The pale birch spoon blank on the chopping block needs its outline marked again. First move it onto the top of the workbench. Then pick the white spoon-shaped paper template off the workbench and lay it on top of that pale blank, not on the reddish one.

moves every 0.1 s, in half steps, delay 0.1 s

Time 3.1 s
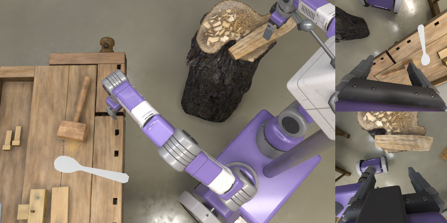C572 R606817435500600500570500572094e635737370 L461824357500600500430500428094e509750301

hold
R510500498500502500500 L512504508499498498500
R524500495500508500500 L529508520499492494500
R545500492500514500500 L554514537499488489500
R561500489500520500500 L575520549500482485500
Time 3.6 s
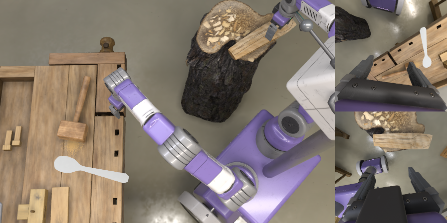C572 R609817435500600500572500569094e636737369 L465825359503600500433502426094e509750302

R571500487500524500500 L588524556498480481500
R576500487500524500500 L589524560498478481500
R576500487500522500500 L589524560498478481500
R573500486500522500500 L589524560498478481500
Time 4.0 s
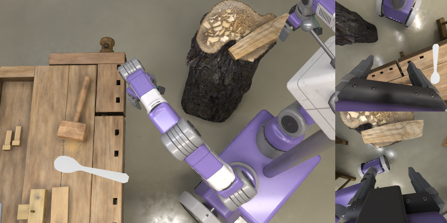C572 R624817432500600501583500556094e641736363 L483830371516599500446508416094e511751309

R573500486500524500500 L589524560498480481500
R574500488499524498500 L589524560498480481500
R574500488499524498500 L588522561500478480500
R573500486500524500500 L588522561500478480500
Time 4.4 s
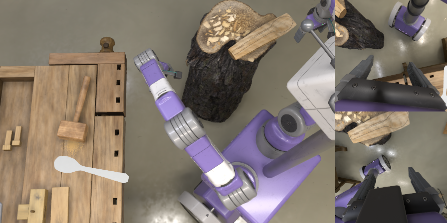C572 R640817429500600500591500541094e645736358 L502835384529596501461513409094e513754317

R573500486500524500500 L588522561498478481500
R574500488500522500500 L588524561498478481500
R566500489500520500500 L588524563500478480500
R549500491500516500500 L590522562500478480500
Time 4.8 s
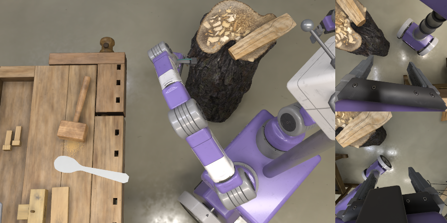C572 R656817426500600500597500525094e646737355 L521840397542591506479516404094e516758326

R530500493499510498500 L589522560498480481500
L586522562498480481500
L587522563500478480500
L586522562500478480500
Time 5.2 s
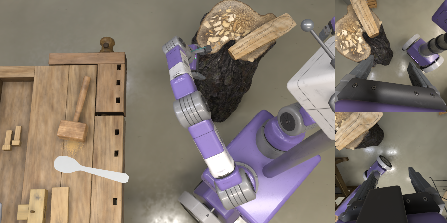C572 R661817425500600500598500518094e646737355 L540845410553584511496516401094e519764335

L588522561498478481500
L588522561499478483500
L588522563499478483500
L586522562500478480500
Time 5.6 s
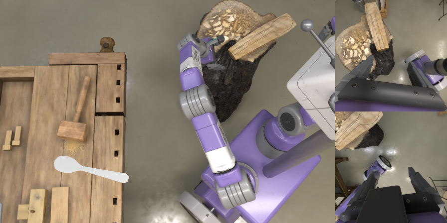C572 R661817425500600500598500519094e646737355 L558850423561577520514514402094e524771343

L586520562500478480500
L584522563498478481500
L587520563498478481500
L585522564501478482500
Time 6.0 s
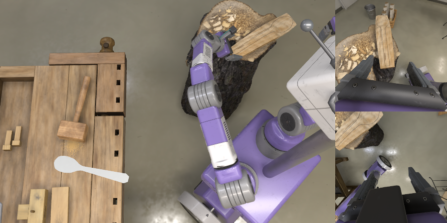C572 R661817425500600500598500519094e646737355 L577854437567568528531509405094e531781351

L585522564501478482500
L584522563500478480500
L574518554499480483500
L555514543499484489500
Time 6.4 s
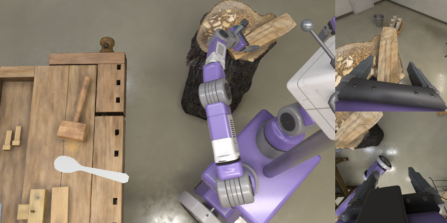C572 R661817425500600500598500519094e646737355 L595859450571559538546502411094e542793358

L532508527501490493500
L512502512
hold
hold
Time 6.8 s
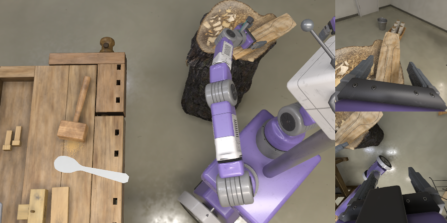C572 R661817425500600500598500519094e646737355 L601860454571556543552500414094e548800361

L503506501
L510530508
L517554514500498500500
L517562512
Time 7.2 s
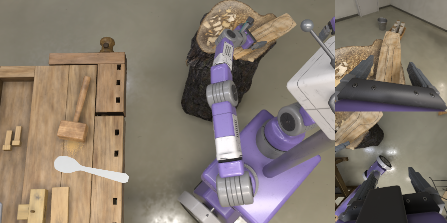C572 R661817425500600500598500519094e646737355 L602865455571556543552500414094e549803361

L510552508
L504544505500498500500
L501536502
L500522500
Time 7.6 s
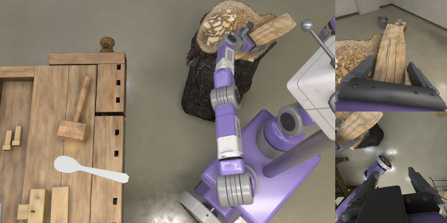C572 R661817425500600500598500519094e646737355 L604875457570556544553500415094e554816362

L498508501
hold
L500500500500500500460
L500500500500500500460
L500500500500500500460
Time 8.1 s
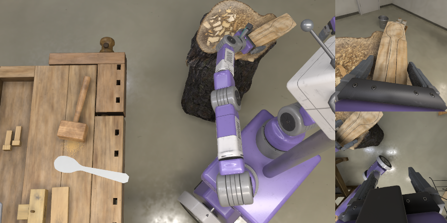C572 R661817425500600500598500519094e646737355 L604877457570556544553500415094e555819361

hold
L499498503500500500460
L501498502500500500490
L501498502500500500490
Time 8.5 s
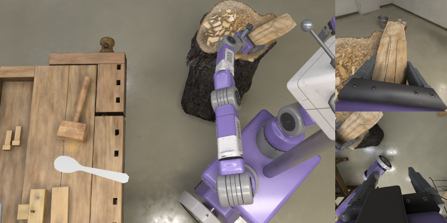C572 R661817425500600500598500519094e646737355 L604877457571556543553499415080e555819361

L500490500500500500490
L500478500
L501462502
L499450503
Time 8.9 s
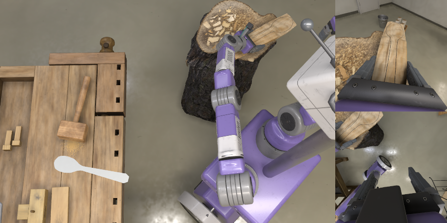C572 R661818425500600500598500519094e646737355 L604876457570557543552499415080e555817362

L496446500
L492452497503500497500
L493470499
hold
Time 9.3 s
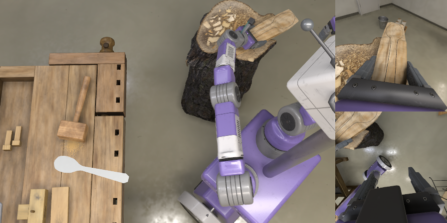C572 R661817425500600500598500519094e646737355 L604866457570557543553500415080e552808362

L500496500
hold
hold
hold
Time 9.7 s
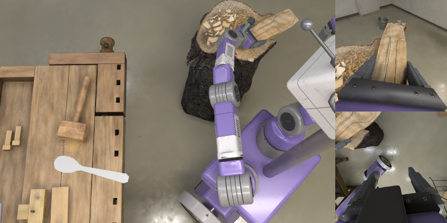C572 R661817425500600500598500519094e646737355 L603865457570557543553500415080e552807362

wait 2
L501494502
hold
L500496500503500497500
hold
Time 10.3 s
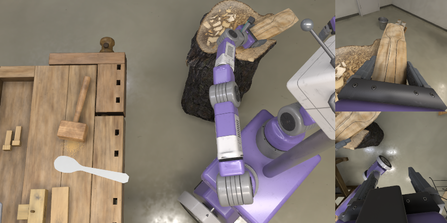C572 R661817425500600500598500519094e646737355 L603865457570556543553500415080e552807362

hold
L484494499502496499500
L466494494502494499500
L445494490501492497500
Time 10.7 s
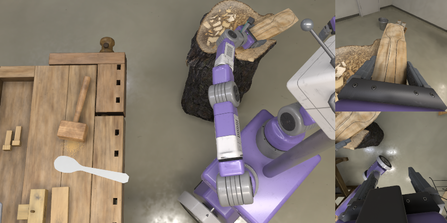C572 R661818425500600500598500519094e646737355 L602865457570556544554500416080e550806361

L428496487501490497500
L409494485501488497500
L397494482501486497500
L387494480501484497500
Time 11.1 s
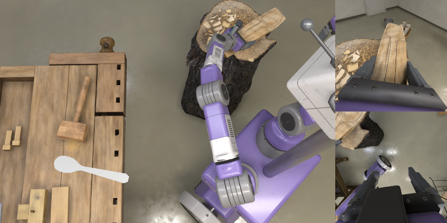C572 R661817425500600500598500519094e646737355 L588865455567556550560500420080e538799359

L388494477499482498500
L390494476500482500500
L392494475502484499500
L390494472501484497500
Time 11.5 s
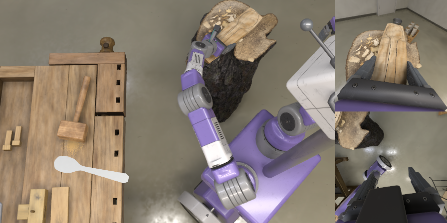C572 R661817425500600500598500519094e646737355 L564864450559556558570500428080e523793352

L389494470501482497500
L390494467502482499500
L394494465502482499500
L394496461502482499500
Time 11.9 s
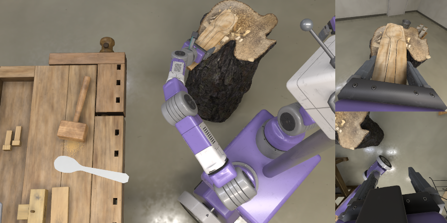C572 R661817425500600500598500519094e646737355 L540864444551556565578500438080e509790343

L395496458502482499500
L395494454502482499500
L398494450501482497500
L400496445501482497500
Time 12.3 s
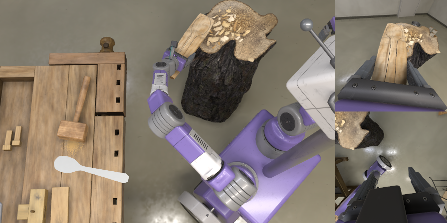C572 R661817425500600500598500519094e646737355 L518863435542556571586500449080e499787332

L402498442502482499500
L405498438502480499500
L408498435504480498500
L411498431504482498500
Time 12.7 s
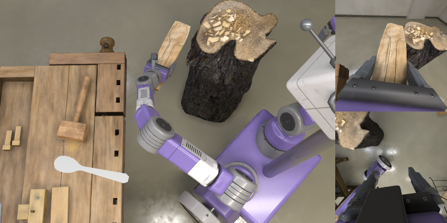C572 R661817425500600500598500519094e646737355 L496863423532556576593499462080e490785319

L412500428502482499500
L415500427502480499500e472502425
L416502424504480500500
L420504418504480500500
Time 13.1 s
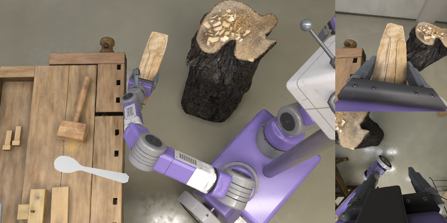C572 R661817425500600500598500519094e646737355 L478864408521556580597499476080e484785304

L424504416504480498500
L429506414504480498500
L432508410504478500500
L435510407504478500500
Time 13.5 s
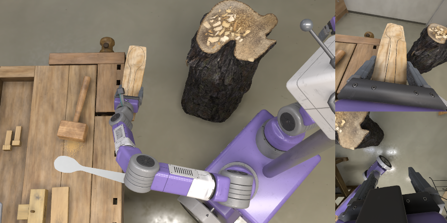C572 R661817425500600500598500519094e646737355 L461866390508555583600499490080e480786288

L438510405504480500500
L441510406504480500500
L442514408506480499500
L444524413506480499500
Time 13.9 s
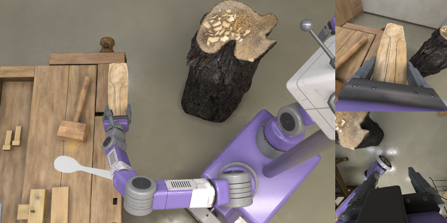C572 R661817425500600500598500519094e646737355 L448869370495553585600499506080e480788271

L452538421504484500500
L468552444503490501500
L480566467
L491560486503498501500
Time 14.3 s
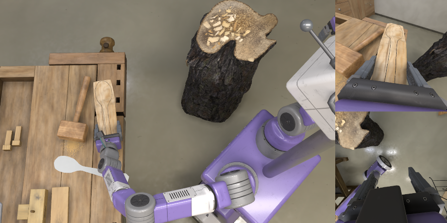C572 R661817425500600500598500519094e646737355 L438877353485552584598499518080e480795261

L497546493e497552488
L501526497
L502514499
L500504500
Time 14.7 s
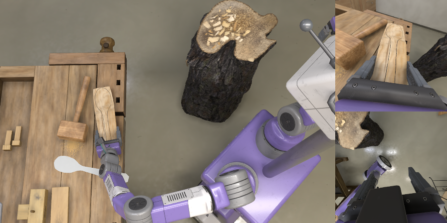C572 R661817425500600500598500519094e646737355 L436888351484551584598499519080e479806259

L500500500503500501500
hold
hold
L501500502501500502514
hold
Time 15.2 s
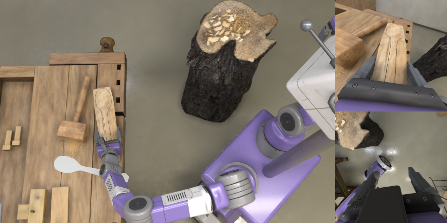C572 R661817425500600500598500519094e646737355 L436889352484551584598500519080e479806260

hold
hold
hold
hold
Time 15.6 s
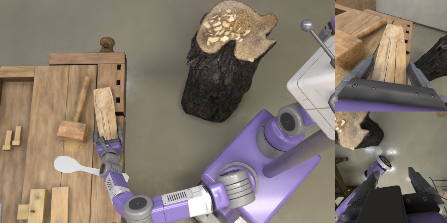C572 R661817425500600500598500519094e646737355 L436888352484552584598500519094e479806260

L500494496
L500482496
L501462493497500499500
L505444491496500500500
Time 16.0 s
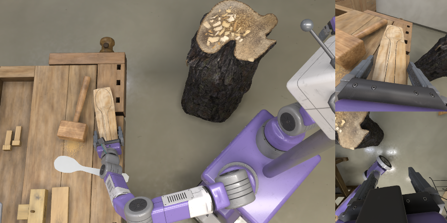C572 R661817425500600500598500519094e646737355 L436887351484551584598500519094e479805259

L507446490490494502500
L513468490481484507500
L523492492476480509500
L526504490472478511500
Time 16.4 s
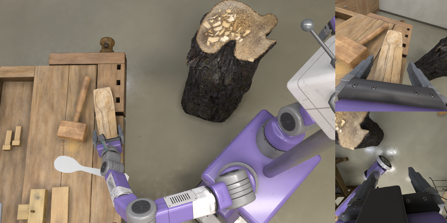C572 R661817425500600500598500519094e646737355 L438877349478557579597504524094e482795255

L521504488472478511495
L514504487473476513500
R501500502 L515506489473476513490
L516506488473478513500
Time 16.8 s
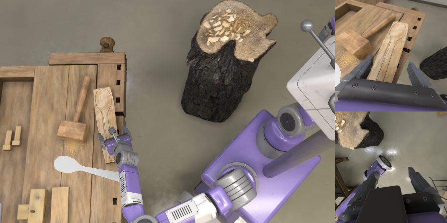C572 R661817425500600500598500519094e646737355 L443878347462569561591518537094e484807245

L516506488473478513494
L516506486473478513500
L515506484471478513493
L514506483471478513500
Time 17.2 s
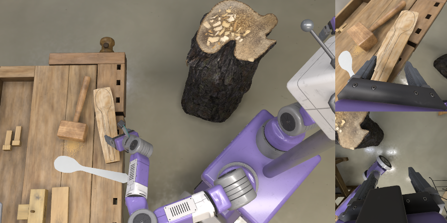C572 R661817425500600500598500519094e646737355 L446879344447575540582534546078e482809251

L516506482471478513493
L517506479471480513500
L519506478471480513493e487508561
L519506478471480513500e488514560
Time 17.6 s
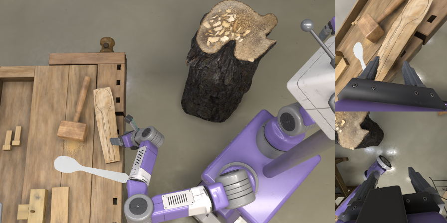C572 R661817425500600500598500519094e646737355 L450880340435574515570552549064e478808263

L520506476471480513493e492518563
L519506474472480515500
L520508471472480515493
L519506469472480515500e499502569
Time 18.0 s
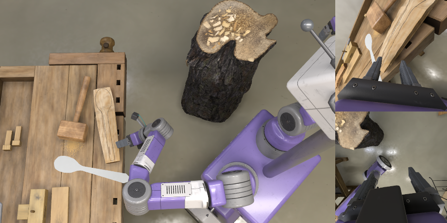C572 R661818425500600500598500519094e646737355 L454881335427567490557568546050e476811276

L518508467473480517495e502496572
L518508467473482519500e505502568
L517510466473482517496e509510566
L516512464473482517500e511508567
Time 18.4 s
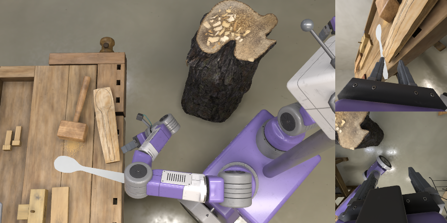C572 R661817425500600500598500519094e646736355 L458883329422553468541583537038e477812290

L518512463473482519500e516498578
L517514461473482519500e522500580
L512514459474480521500e526502580
L511516457474480521500e530518574
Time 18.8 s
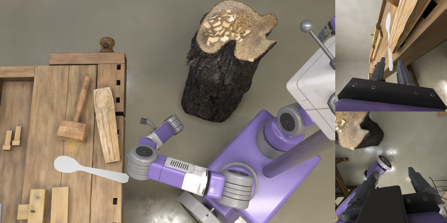C572 R661817425500600500598500519094e646737355 L461886321421534449525594524034e480813305

Re500498500 L511520457474480521500e529528564
L508522459476482520500e529538553
L507524462479484516500e526542541
L504514472484486514500e519530527
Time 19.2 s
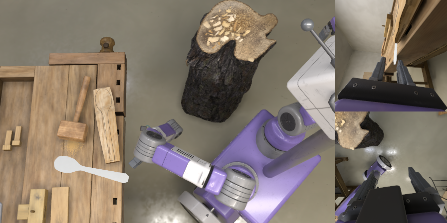C572 R661818425500600500598500519094e646737355 L463890311426511434507599508034e486818319

L502510481491492509500e515524517
L501504493495496504500
hold
hold
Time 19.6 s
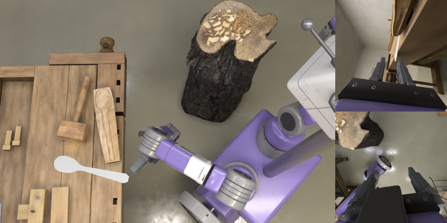C572 R661817425500600500598500519094e646736355 L463892307430499428499600500034e489823323

L500500500
L495504494
L484512483e503498505
L476514476e505494511
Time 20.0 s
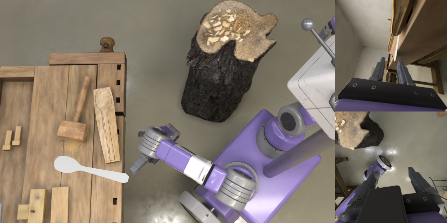C572 R661817425500600500598500519094e646736355 L463893306430500428500600500034e489824323

L476510476e505490511
L478504477e504490509
L479502479e503490507
L484500485e502492504
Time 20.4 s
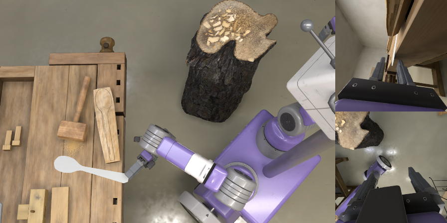C572 R661817425500600500598500519094e646737355 L458894301430499428499600500034e490822325

L492500493
hold
hold
L501500502500500500466
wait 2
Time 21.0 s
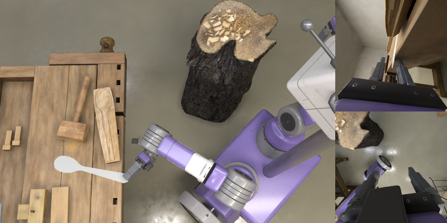C572 R661817425500600500598500519094e646737355 L456894300430500428500600500034e490822326

hold
hold
hold
hold
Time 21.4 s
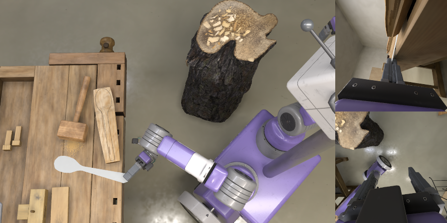C572 R661817425500600500598500519094e646737355 L456894300430500428500600500002e490822326

hold
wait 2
L497484499e505478511
L494464501e509454520
L485438505e516430530
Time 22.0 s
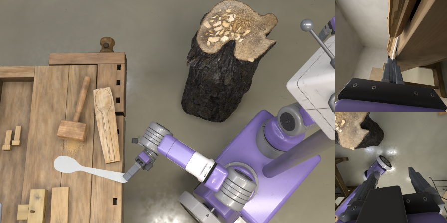C572 R661817425500600500598500519094e646736355 L456892300430500428500600500001e491820327

L478420506e513414518
L467406509
L458402509
L452400511500500500500
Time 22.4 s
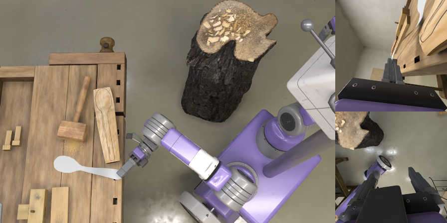C572 R661817425500600500598500519094e646737355 L450875301430500428500600500001e493804330

L450400512500502500500
L449402513500504500500
L449404513500506500500
L445404514500508500500
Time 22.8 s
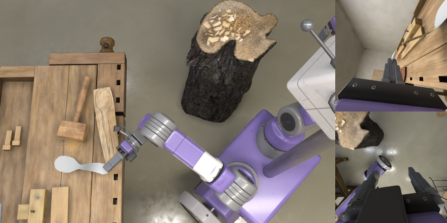C572 R661817425500600500598500519094e646737355 L439854304429500430500600500001e494785324

L443404515498512501500
L441406516498514501500
L440406517500514500500
L440406517500514500500
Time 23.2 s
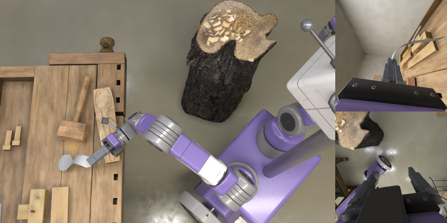C572 R661817425500600500598500519094e646737355 L427834307423500436500600500001e498771318

L442408522500518500500
L452412540500524500500
L469418561500530500500
L492438583500534500500
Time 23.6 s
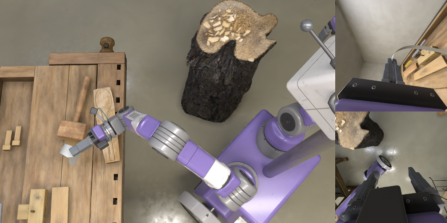C572 R661817425500600500598500519094e646737355 L416814314415500448500600500001e502760310

L513462595501538502500
L526478603501538502500
L528486604500538500500
L529494606500538500500
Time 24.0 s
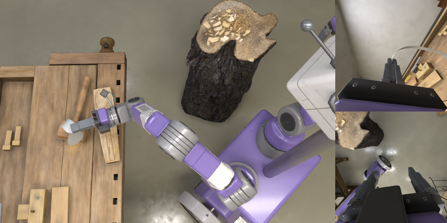C572 R661817425500600500598500519094e646737355 L419806334404500472500600500001e508754309

L526500605500540500500
L525506605500540500500
L521512603500538500500
L518514595500536500500
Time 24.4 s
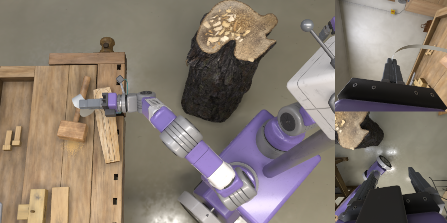C572 R661817425500600500598500519094e646737355 L424807356400500500500600500001e510753311

L513516586500532500500
L512516574500528500500
L511516566500524500500
L510512555500520500500
